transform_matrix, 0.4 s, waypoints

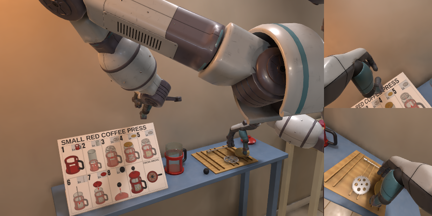R 636 -105 70, -2 4 -100, 98 22 -1, 85, tips 22 5 153, 30 111 154, 6 111 154. L 572 413 346, 50 18 -85, -85 -9 -52, 12, tips 24 -35 133, 26 -81 135, 8 -54 93. Base. Camera -525 583 699, 93 -23 -29, -25 -97 -3
right matrix: -0.219 0.975 -0.024 0.636 0.975 0.220 0.042 -0.105 0.046 -0.015 -0.999 0.070; gripper: 0.085; thumb: 0.022 0.005 0.153; index: 0.030 0.111 0.154; middle: 0.006 0.111 0.154
left matrix: 0.170 -0.849 0.500 0.572 -0.980 -0.090 0.180 0.413 -0.108 -0.520 -0.847 0.346; gripper: 0.012; thumb: 0.024 -0.035 0.133; index: 0.026 -0.081 0.135; middle: 0.008 -0.054 0.093
base: 0.000 0.000 0.000

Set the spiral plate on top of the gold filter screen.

right matrix: -0.626 0.779 -0.018 0.627 0.779 0.626 0.029 -0.088 0.034 0.005 -0.999 0.069; gripper: 0.086; middle: 0.006 0.112 0.154
